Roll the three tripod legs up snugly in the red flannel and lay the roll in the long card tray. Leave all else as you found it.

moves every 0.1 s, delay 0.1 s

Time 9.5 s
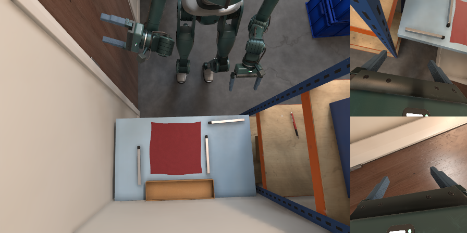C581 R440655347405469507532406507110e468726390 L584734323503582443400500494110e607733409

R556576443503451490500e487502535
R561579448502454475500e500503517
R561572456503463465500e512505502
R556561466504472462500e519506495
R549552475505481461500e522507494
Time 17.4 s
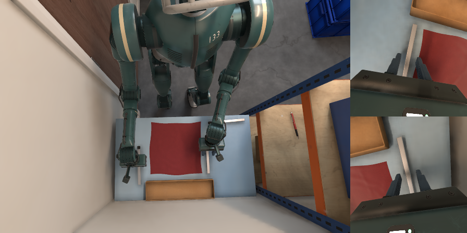C581 R455751230501597474400500495040e449726314 L545753245502591458400500496040e565729335

L500506500
L500506500
L500505500
L500505500
L500506500
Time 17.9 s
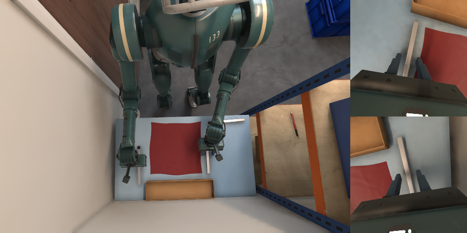C581 R455751230501597474400500495040e449726314 L545756245502591458400500496040e565730336

L500506500
L500506500
L500506500
L500500500
hold
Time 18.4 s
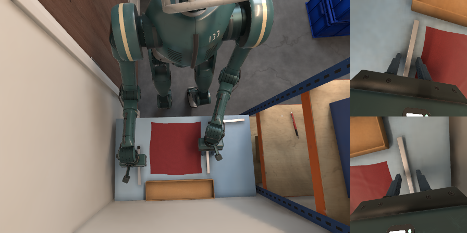C581 R455751230501597474400500495040e449726314 L545758245502590457400500496040e565730337

hold
hold
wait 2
L500499500500500500488
L500499500500500500467
L500499500
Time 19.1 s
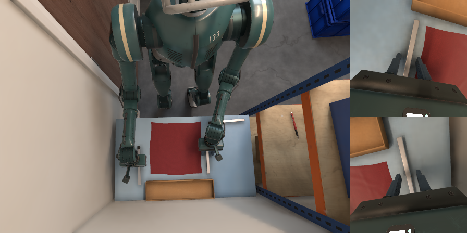C581 R455751230501597474400500495040e449726314 L545758245502591458400500496036e565730336

hold
hold
hold
hold
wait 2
L497485499500504499500
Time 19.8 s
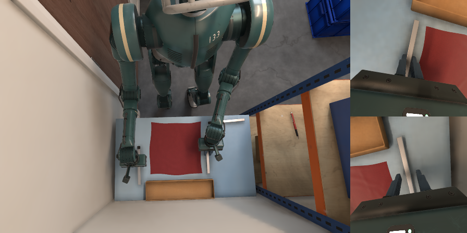C581 R455751230501597474400500495040e449726314 L545757245502591458400500496013e565730336

L491472498499510499500
L482476495498519498500
L476489494497527497500
L473497493497531496500
L472499494496532497500
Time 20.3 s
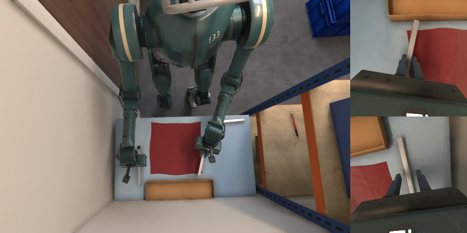C581 R455751230501597474400500495040e449726314 L535749243489589456406505533013e568727330

L471500494496532497500
L472501494497532497500
L472501494497531496500
L472501495497531497500
L472500496497532497500
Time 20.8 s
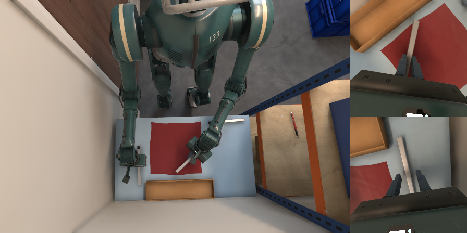C581 R455751230501597474400500495040e449726314 L521749239472588462436512576013e571724323

L473500496496532497500
L473501495496531496500
L474502495497530497500
L480508497497525497500
L487514498498517498500
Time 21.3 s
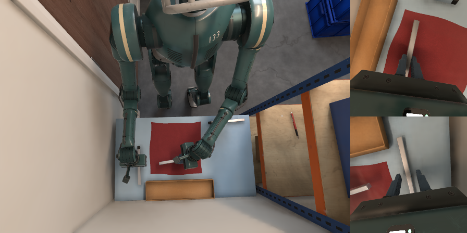C581 R455751230501597474400500495040e449726314 L507750236459589477488519597013e569716312

L493515499499509499500
L497512500
L500508500
L500503500500500500510
L500500500500500500507
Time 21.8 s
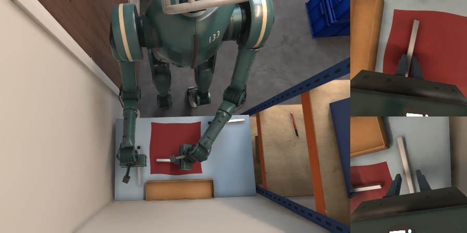C581 R455751230501597474400500495040e449726314 L504756236458589481499521598015e567714310

hold
hold
hold
hold
L504486503
L510474508500499499504
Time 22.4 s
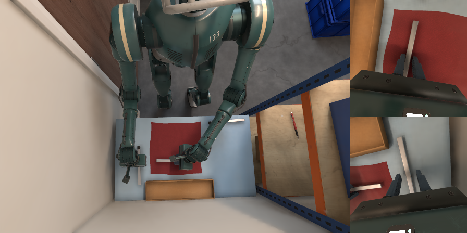C581 R455751230501597474400500495040e449726314 L505754237458589481499521598020e567714310

L525479518499498496500
L539494529499497494503
L547502535500496494500
L548504537500496494503e536516532
L548505537500497493500e535513533
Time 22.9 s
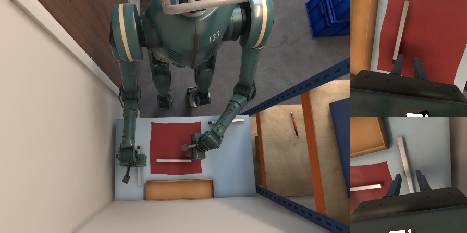C581 R455751230502597474400500495040e449726314 L522749249467592478496522597030e580719317

L548505537500497493503e536509533
L549505537500496493500e537505534
L549505537500497493503e537501536
L549505537500497493500
L548505536500496493500
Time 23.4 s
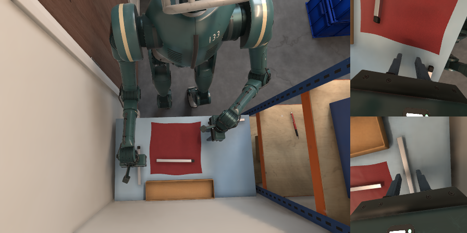C581 R455751230502597474400500495040e449726314 L547750269480595475494524597036e600724336

L547505535500496493500
L544504533500497493504
L536503528500497494500
L527503521500498496500
L515502511
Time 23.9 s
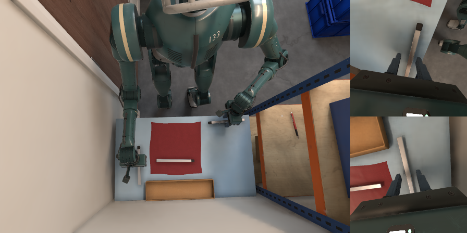C581 R455751230502597474400500495040e449726314 L569752287493596473491526596040e618717356

hold
hold
hold
L496503496
L493506492
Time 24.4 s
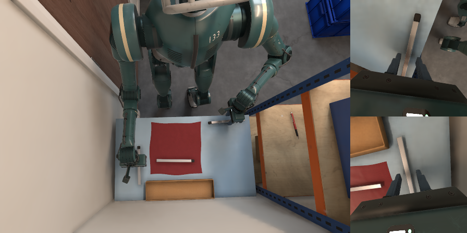C581 R455751230501597474400500495040e449726314 L571752288494596473491526596040e621715359

L494508492
L497509497500500500488
L499507500
L500504500500500500472
L500503500
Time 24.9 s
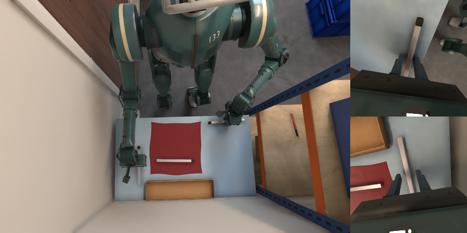C581 R455751230501597474400500495040e449726314 L569756286494596473491526596019e618717358

hold
hold
L500503501
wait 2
L496489499
L490477495e490506483
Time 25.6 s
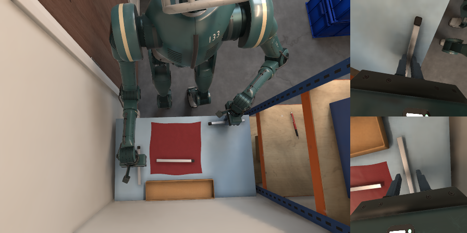C581 R455751230502597474400500495040e449726314 L569756286494596473491527596013e618717358

L475478483501501500500
L460489474501502500500
L452496469501502499500
L451499469501502499500
L450500469501502500500
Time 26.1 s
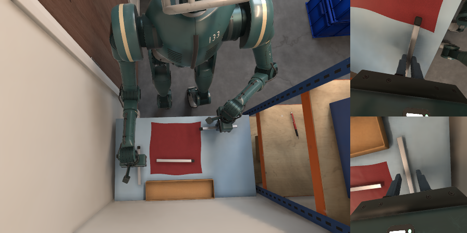C581 R455751230501597474400500495040e449726314 L551749274494597476493524597013e600723335

L450501469500502501500
L451501469500502500500
L451500468500502500500
L450500468501502500500
L451501469501502501500
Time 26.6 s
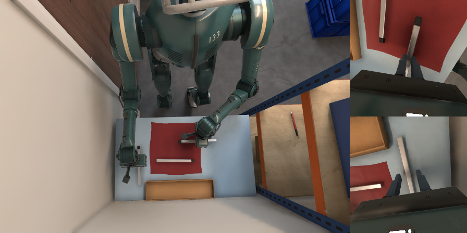C581 R455751230501597474400500495040e449726314 L525750257493597478497522597013e577719316

L456501472500502501500
L463501476
L474506483500501500500
L484511489
L493513494
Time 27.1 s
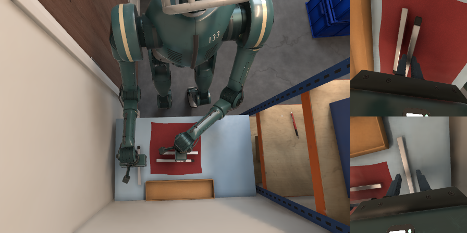C581 R455751230501597474400500495040e449726314 L506751245492598480499520598013e562712308

L497512498
L500508500
L500503500500500501510
L501500500500500500507
L501500500500500500500
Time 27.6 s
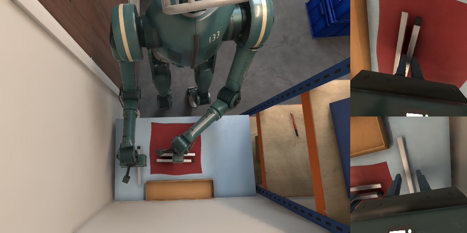C581 R455751230501597474400500495040e449726314 L504756243492597479499521598013e560712308

L500500500
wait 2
R500501500
R501503501
R501505501
R501506501
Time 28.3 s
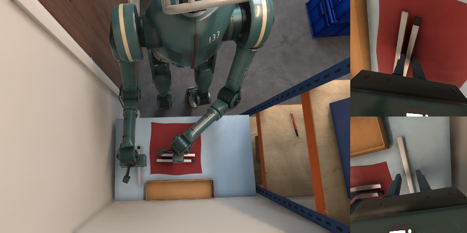C581 R455752230501597474400500495040e449727314 L504756243492597479499521598020e560712308

R500506501
R500506500
R500506500
R500506500
R500506500
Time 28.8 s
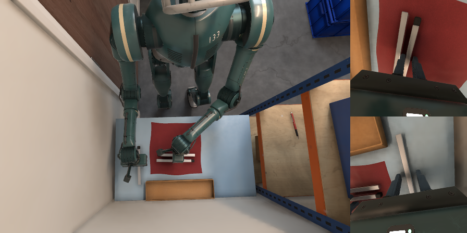C581 R455755230501597474400500495040e449727315 L504756243492597479499521598020e560712308

R500506500
R500506500
R500500500
hold
hold
